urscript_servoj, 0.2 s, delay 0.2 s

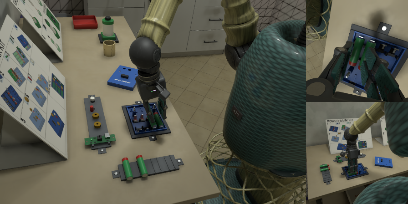R joints 157 7 30 124 -14 -52 127, 496 -35 52, -24 0 -97, 97 0 -24, 27. Torso joints 401. Camera 743 566 609, -28 -73 -62, -95 29 9
servoj([2.7412, 0.1297, 0.5173, 2.1728, -0.2386, -0.9076, 2.2177])
rq_move(193)
set_torso([0.401])

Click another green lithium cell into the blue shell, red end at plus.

servoj([2.7236, 0.1211, 0.5109, 2.1788, -0.2403, -0.8848, 2.2145])
